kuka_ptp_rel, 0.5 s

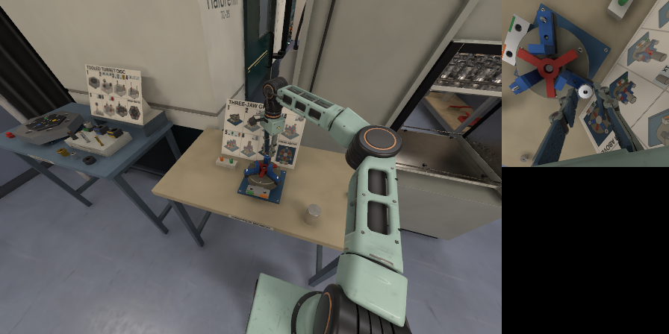R joints 10 75 88 69 105 -94 -76, 586 254 144, 0 0 -100, 70 71 0, 32. Torso joints 373. Base. Head 17 47. Camera -4 159 659, 66 20 -73, 30 -95 0

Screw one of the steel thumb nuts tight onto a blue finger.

PTP_REL {A1 0.21, A2 2.56, A3 2.97, A4 0.43, A5 -3.28, A6 -1.55, A7 -62.76}
